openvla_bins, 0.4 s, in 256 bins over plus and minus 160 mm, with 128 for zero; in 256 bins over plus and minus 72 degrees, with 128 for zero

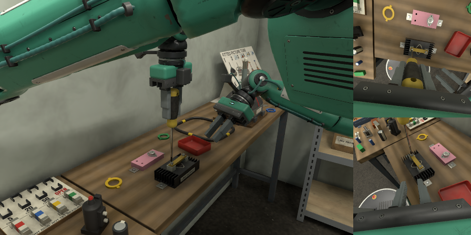R 105 52 742, -65 74 -16, -53 -29 80, 24. L -13 -14 649, -1 94 35, 59 -27 76, 31. Camera 414, 0 -94 -35

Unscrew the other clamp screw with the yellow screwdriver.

128 128 128 128 128 128 55 129 128 128 127 200 155 0
